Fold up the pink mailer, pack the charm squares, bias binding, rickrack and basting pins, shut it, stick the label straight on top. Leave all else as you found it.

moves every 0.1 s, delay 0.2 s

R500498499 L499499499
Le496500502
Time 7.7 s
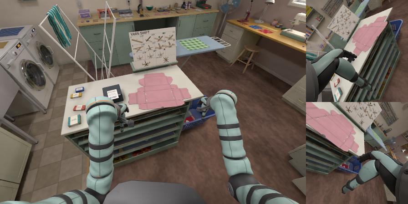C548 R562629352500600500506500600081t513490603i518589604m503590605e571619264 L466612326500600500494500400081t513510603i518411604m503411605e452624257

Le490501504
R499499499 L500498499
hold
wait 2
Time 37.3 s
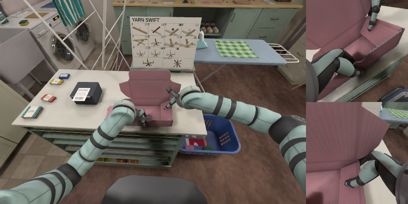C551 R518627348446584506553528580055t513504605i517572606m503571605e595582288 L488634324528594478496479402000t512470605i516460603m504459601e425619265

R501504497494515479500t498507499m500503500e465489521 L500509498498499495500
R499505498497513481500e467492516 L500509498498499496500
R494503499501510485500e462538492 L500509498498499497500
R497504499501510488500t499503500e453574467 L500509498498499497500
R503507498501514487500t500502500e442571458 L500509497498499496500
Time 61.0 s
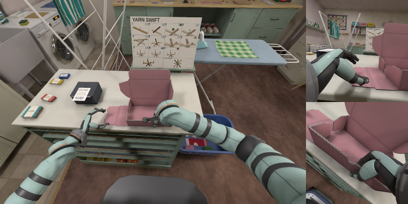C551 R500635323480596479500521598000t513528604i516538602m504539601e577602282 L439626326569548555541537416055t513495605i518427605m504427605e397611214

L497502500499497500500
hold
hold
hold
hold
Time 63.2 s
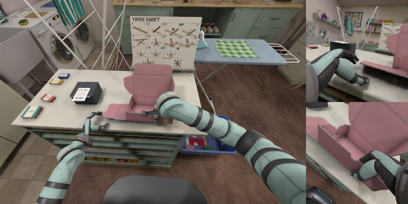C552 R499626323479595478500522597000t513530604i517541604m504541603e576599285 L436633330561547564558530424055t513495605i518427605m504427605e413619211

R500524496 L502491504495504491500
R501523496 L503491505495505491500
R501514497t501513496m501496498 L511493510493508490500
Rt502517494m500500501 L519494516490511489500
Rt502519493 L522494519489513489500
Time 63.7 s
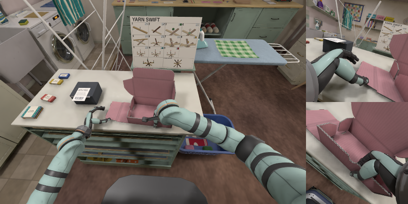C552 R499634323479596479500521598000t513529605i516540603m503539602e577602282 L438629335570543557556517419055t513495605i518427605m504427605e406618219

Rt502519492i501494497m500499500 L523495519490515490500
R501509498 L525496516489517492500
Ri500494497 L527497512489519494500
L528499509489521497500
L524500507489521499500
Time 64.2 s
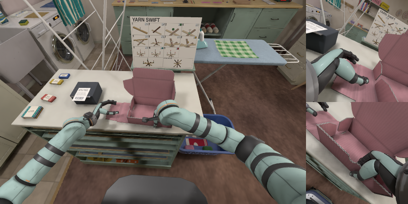C552 R499635323480596479500521598000t513529604i517539603m504538601e577602282 L449627343588536532537493407055t513495605i518427605m504427605e389607243

L513499505493513500500
L505497501
hold
hold
hold
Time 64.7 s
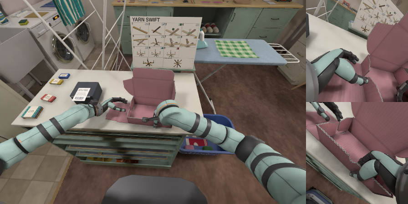C552 R499635323480596479500521598000t514528604i517539602m504538601e577602281 L460627346594534498507476403055t513495605i518427605m504427605e381591264

hold
L502499500
L503498499
hold
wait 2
L490498494508495506500e493499487
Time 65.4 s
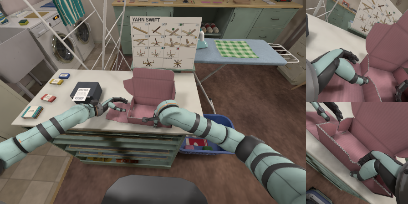C552 R500635323480596479500521598000t514528604i517539602m504538601e577602282 L461627345594534498507476403055t513495605i518427605m504427605e381591264

L481496488516491511500e496514463
L478494486520489512500e508534447
L476495486521486512500e519540441
L474498484520485511500e526538440
L473501482517485510500
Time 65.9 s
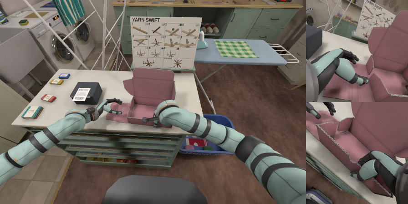C552 R500635323480596479500521598000t514528604i517539602m504538601e577602281 L455626343589543512517493402055t513495605i518427605m504427605e381598250

L471505478513483507500
L471508476510483503500
R501503498 L481508483506488501500
R501495499 L493507494502495501500
R501489500 L499506500
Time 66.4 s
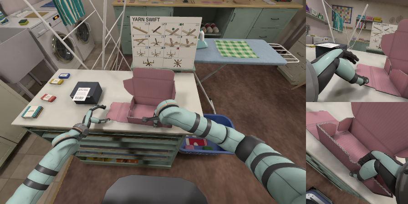C552 R499634323479596479500521598000t514528604i517539602m504538601e577602282 L437627332570547553545528415055t513495605i518427605m504427605e397612219

R501483501 L500504501
R501481500 L500504500
R501481500 L500504500
R500487500t501513496i500494498 L504502507
Rt500511497 L508500515
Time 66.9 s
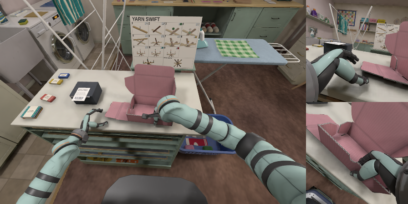C552 R500628323479595478500522598000t514530604i517541603m503540603e577600283 L435631331567547557548530418055t513495605i518427605m504427605e400613216

L509500520
R501500499 L509499520
R501508498 L507496515498501497500
R501518497 L504493508495503493500
R500523496 L502491504494504492500
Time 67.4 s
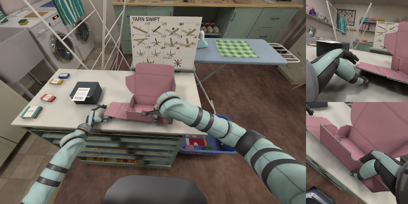C552 R499626323479595478500522597000t514530604i518541604m503540603e576599284 L438632339568547557548530418055t513495605i518427605m504427605e403617224

R500523496 L503491503494504492500
R501516497t501514495i499493496m501496498 L511492508492507491500t500499500
R501510497t501517493i499494497m500499500 L520493513490511490500
Rt501519492 L525495516488513490500
Ri499494497 L526495516488514491500
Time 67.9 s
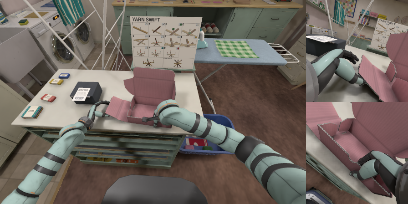C552 R500634323479596479501521598000t514529605i518540603m504539602e577603282 L442628344579542545544513411055t512495605i518427605m504427605e394612234

L526495513489515493500
L521497509490514496500t503500500e479447556
L518500507490514499500e500480533
L523500506489518500500e519512519
L528498502490520498500e522514521
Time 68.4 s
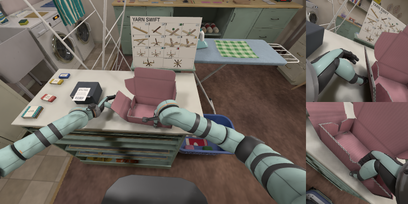C552 R500635323480596479500521598000t514529604i516539603m504538601e577603281 L455627350593535514519489402055t513495605i518427605m504427605e380591262

L518497500494512499500e512505515
L507498499498504500500e504501505
Le500500501
hold
L502498500498500500500
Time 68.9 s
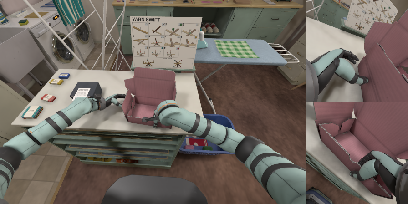C552 R499635323479596479500521598000t514529604i516539602m504538601e577603281 L464627350593534487495476403054t513494604i518427605m504427605e387595270

L505496501489501500500
L507494502480501501500
L507493502476499502500t502501500
L506493500476497503500
L505493498482494506500
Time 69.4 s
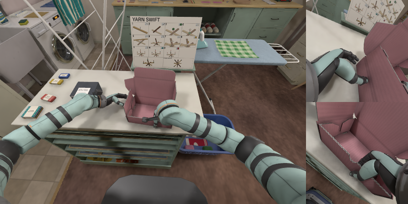C552 R500634323480596479500521598000t514529604i516539602m504538601e577603281 L466625350593532480494461408054t512494604i518427605m504427605e387590275

L506494497489492510500
L508495496497491515500t504501500
L510496496504491519500
L510498495509493521500t504501500
L510500496511496522500
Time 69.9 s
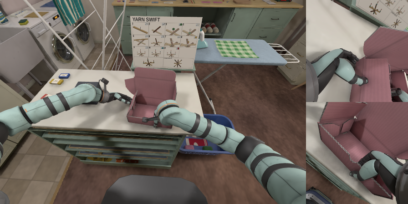C552 R500635323480596479500521598000t514528604i516539602m504538601e577603281 L468623350590540482512438423055t512494604i518427605m504427605e385575284

L510501497510498523500
R500508498498500501500 L508502499507497523500t499499500
R501508498498501503500 L508503502501495523500t498498500
R501509498499501505500 L508504504497493523500t497497500
R501509498499501506500 L506505505497494523500t496496501
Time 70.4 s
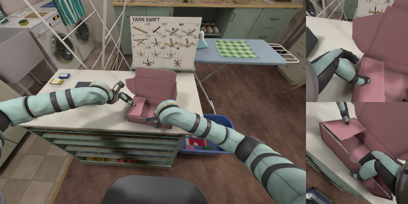C552 R499635323479596479501522598000t514529604i516539602m504538601e577603282 L470624349568573498540461417057t517497604i518427605m504427605e388570291

R501509498499501506500 L505506504498496523500
R501509498499501506500 L503508503500495522500t497494501
R501509497499501506500 L502509501502493521500
R501509497499502507500 L502509499503489520500t498493500
R501509497498502507500 L505508498505486518500t498493500e536514510
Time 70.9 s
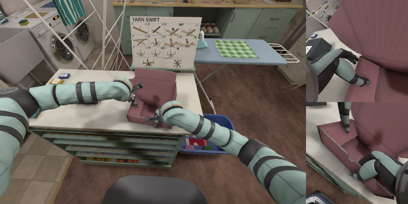C552 R499635323470593480500521598000t514528604i516539602m504537600e579604279 L471627351533594501561479424058t513498604i518427605m504427605e404567303

R500509497498501506500 L507505498505488514500e532561487
R500509497498501505500 L504504499504490512500t499495500e533593463
R500509497498501505500 L496506499503489511500e539581458
L495507497502492508500t501497500e530546471
Lt501498500
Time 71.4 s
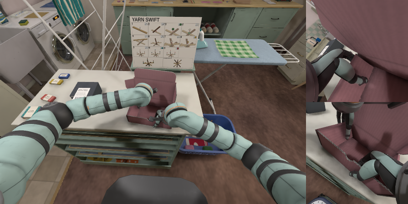C552 R499634323462591481501521598000t514528604i516539603m504537599e581605276 L472630351503599511579504438053t511493605i518427605m504427605e422589300

L499502499501499502500t501499500
hold
Lt501500500
Lt500499500i500501500m500501500
Lt500499500i500505500m500505500
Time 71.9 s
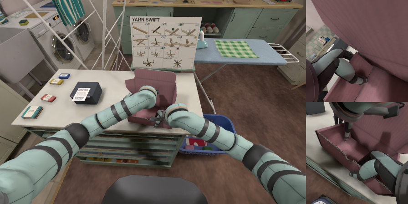C552 R500634323461590481501521598000t514528604i516539603m504538599e582606276 L471632351495599513583511445053t512493604i518427605m504427605e430601293

L500500500500501500500t500499500e501503497
Lt499500500i500505500m500505500e502504496
L501500499500501500500t499500500i500505500m500505500
Li500505500m500505500e502504497
L500500500500501501500i500505500m500505500
Lt500499500i500505500m500505500e502504496
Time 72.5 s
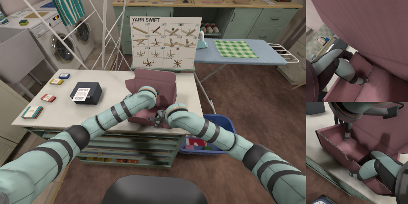C552 R500635323461590481501521598000t514528604i516539603m504538599e582606276 L471632351495599513582511444048t513493604i518432605m504432605e430602292

L501499500500501500500t500499500i500505500m500505500
L501499499500502500500t500499500i500505500m500505500e502503497
Li500505500m500505500e502504496
L500500500i500505500m500505500
L501500499500501500500i500505500m500505500e502503497
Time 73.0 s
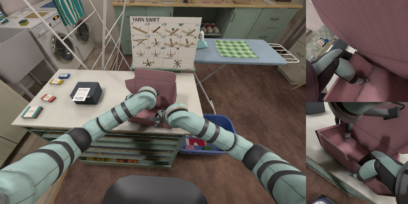C552 R500635323461590481501521598000t514528604i516539603m504537599e582606275 L471632350495599513581511442040t513494604i518441605m504441605e432604290

Li500505500m500505500e503504496
L501500500500501500500i500505500m500505500
Li500501500m500505500e502503498
L500499500500501501500m500505500
Lm500505500e503504496
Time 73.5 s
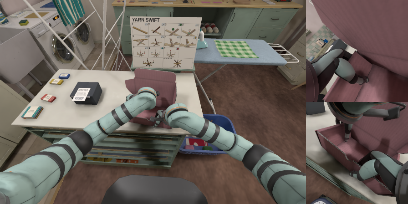C552 R500635323461590481501521598000t514528604i516539603m504538599e582606275 L472632350496599513580511441034t514493604i518447606m504448605e433606288

L500498500m500505500
Lm500505500e503503496
L500498500t499486499i499508498m500503498
L500498500t500471495i499516494m500506496e503503497
L500498500t502460489i499523489m500511493e503504496
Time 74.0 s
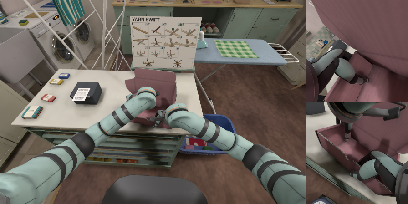C552 R500634323461590481501521598000t514528604i516539603m504537599e582606275 L472632350495599513579512440031t514494604i518447606m504454606e435607286

L500497500t503465488i499523488m501512492e504503496
Lt503468488i499527487m502515492e503502497
L501496499t502478491i499527487m503515493
L501495499t501478491
L502495499t500477490i498526486
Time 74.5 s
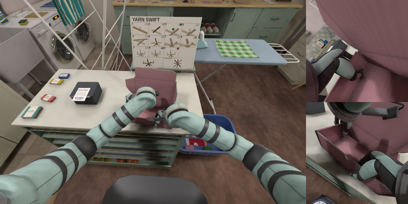C552 R500635323461590481501521598000t514528604i516539603m504537599e582606275 L471632350495599512579512440003t515471602i517453604m502459603e436609284

Lt500476489i498526485m501514491
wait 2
L503498499
L503501499
L503503498501501501500
L503505499
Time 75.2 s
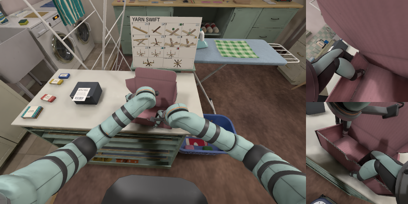C552 R500634323461590481501521598000t514528604i516539603m504537599e583606275 L471632350495599513579512440002t516473603i518455605m504461605e436609284

L503507499501500501500t498476489
L503509499
Lt501474487i498523487m501511493
L502508499
hold
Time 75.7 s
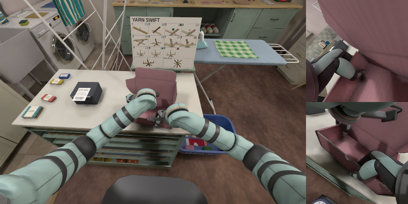C551 R500635324461590481501521598000t514528604i516539603m504537599e582606276 L471632351493599515579515441002t516473603i517455605m504462604e436609285

hold
Lt500486495i499513494m501506497
L502506500498499500500t500500501i500501500m501500500
L501505500498499499500t500501500i500499500m500499500
L501505500499499499500t500501500i499499500m499499500
L501501500499499499500t499502499i499499499m499499499
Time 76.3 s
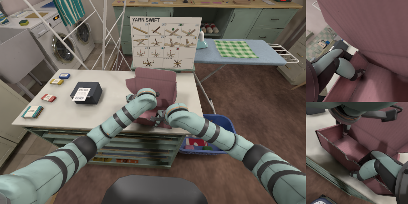C551 R500635324461590481501521598000t514528604i516539603m504537599e582606276 L471632351493599514580514441005t517474603i518453606m504460605e436609285

L500499500499499499500t499503500i500498499m500498499
L500498500499499499500t498509501i500489499m500489500
L500496500499499498500t497516501i500482499m500478500
L500488499499502498500t497515502i500483500m500478501
L499479499499506497500t498508501i500490500
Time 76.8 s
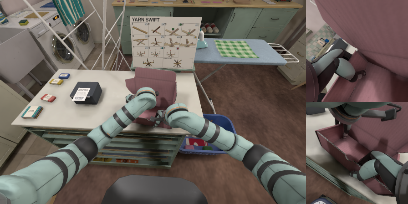C552 R500634323461590481501521598000t514528604i516539603m504537599e582606276 L471633350495599513581512442013t516478603i518449605m504456604e437610284

L499475499498508496500t499501501i500497501
L499476498497509496500t499497500e496498502
L499479497496514496500e486495505
L497483497495521495500
L493489498493527497500
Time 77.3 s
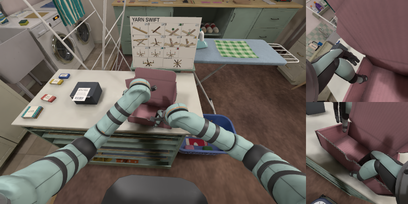C552 R500635323461590481501521598000t514528604i516539603m504537599e582606276 L471622349503600509573503431043t513489604i518433606m503434605e436610284

L490495498493528499500
L493503499496518499500
L498509500
L500511500499501500500
L501513500
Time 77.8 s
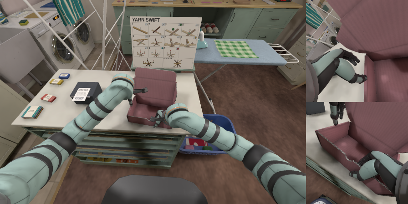C552 R500635323461590481501521598000t514528604i516539603m504537599e582606276 L468620348508600497540494409042t512488604i518433606m503434605e419604287

L500513500
hold
L500512500
Lt500499501
Lt501498502
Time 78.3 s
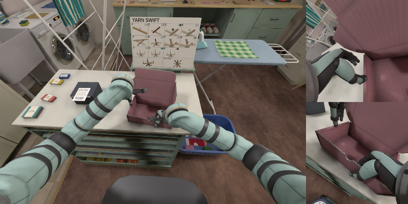C551 R500635324461590481501521598000t514528604i516539603m504538599e582606276 L468620348509599495540492409043t512489604i518433606m503434605e418604287

L498507499502500501500t501500502i500499500m500498500
L496496499503502501500
L492487500505509500500t500501501
L485484499509521497500
L479488496512532495500t499501499
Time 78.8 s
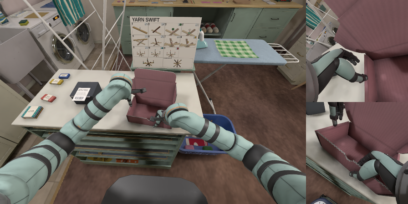C552 R500634323461590481501521598000t514528604i516539603m504537599e582606276 L467619348509600496536493407044t513489605i518433606m503432605e418604286

R499509498 L476493495513539494500
L476496497514543494500
L479497503515544493500
L484497511515543493500
L490498522516542492500e493490501
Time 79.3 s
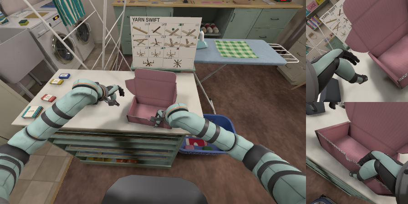C552 R500635323461590481501521598000t514528604i516539603m504537599e582606276 L456615347520598509470514406045t513490605i518433606m503432605e391596274

L495499532517541491500e515504518
L499499535517541491500e532509533
L507500531515541491500
L520500523511541490500
L525500512507535492500
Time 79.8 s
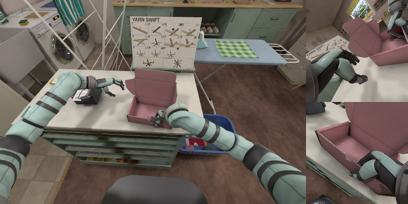C552 R500635323461590481501521598000t514528604i516539603m504537599e583606276 L453614360544589511419544462045t513490604i518433606m503432605e391593278

L514499496504520496500
L502498483
L497499478i500499499
L499500478
L504500480
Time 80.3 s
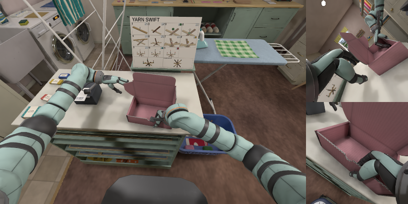C552 R500635323461590482501521598000t514528604i516539603m504537599e582606275 L460613359555584499416555502045t513490604i517433606m503432605e406589293

L509500482i501497500
L513499485500499500500
L517498488501497500500i502495501
L520498492503493500500i502494501
L523499495505489500500
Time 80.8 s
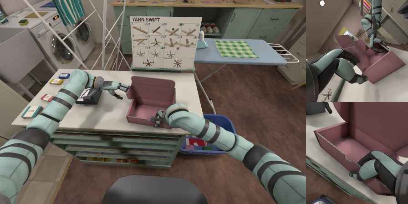C552 R500635323461590481501521598000t514527604i516538602m504537599e583606275 L464614350554584501416554500043t513490604i517435605m503433605e401595285

L525499499506488500500m501493501
L523498504506488501500i500501500m501493501
L519499510505491501500i499502500m501494501
L514500512503495500500m500495501
L508500508
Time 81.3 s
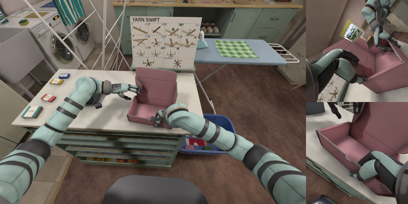C552 R500635323461590481501521598000t514528604i516539603m504537599e582606276 L475613350552583519417554488046t513490604i518430605m504433605e401602278

L502499499i500501500
L498498486498501502500
L495498476496500504500
L494498472494497505500
L494497471492492507500
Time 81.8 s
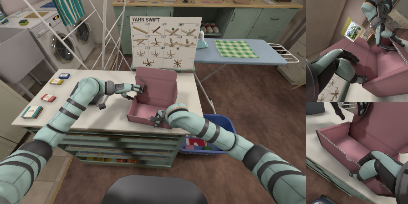C552 R500635323461590481501521598000t514528604i516539603m504537599e582606275 L477613349550584520416553487046t513490604i518432606m504430606e402602278

L495497472489484512500m500502500
R499507497 L496497474487477514500e478483494
R499503497 L498497479488476512500m500503499e489489499
R499499498 L500497485491480509500
R499499498 L501497492495488505500
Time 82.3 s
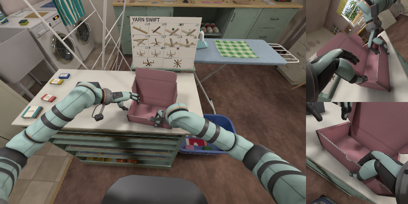C552 R500634323461590481501521598000t514528604i516539603m504538599e582606275 L473612334527595515416531455046t513490604i518432606m504431606e390597271

hold
hold
hold
hold
L500500499
hold
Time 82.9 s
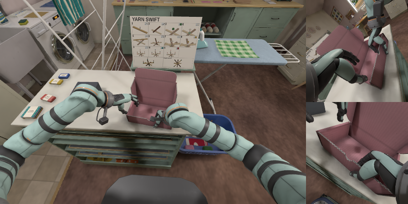C552 R500634322460590480501522598000t514529604i516540603m503539600e582606275 L473612330519597512422523441045t513490604i518432606m504432605e389595272

L500499499
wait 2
R500499499t501512496i501495498m500499501
R500497499t500503499i500499499m500499500
R500496499t500499500i500501500m500501500
R501494499t500499500i500501500m500502500
R501486499t500498500i499502500m500503500
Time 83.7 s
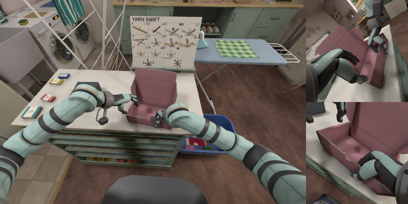C552 R500634322460590480501522598000t514529604i516540603m503539601e582605275 L473612330519597512422523441045t513490604i518432606m504432605e389595271

R502477499t500498500i499502500m500503501
R503469499500499500500t500494500i499510501m499510502
R504464499501497499500t499489500i501516501m499517503
R507471501502491495500t499485500i502521501m500522503
R511481503504484490500t499490500m500517503
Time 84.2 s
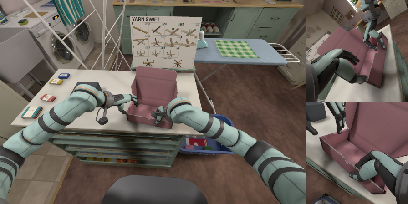C552 R500624322460589480500522597007t514525604i515545604m503543601e583602278 L473612330519597512422523441045t513490604i518432606m504432605e389595271

R514489505506478487500t500495500i502509501
R515494505507474485500m501504501
R516497506507473485500
R516499507507473486500
R516503509507473490500
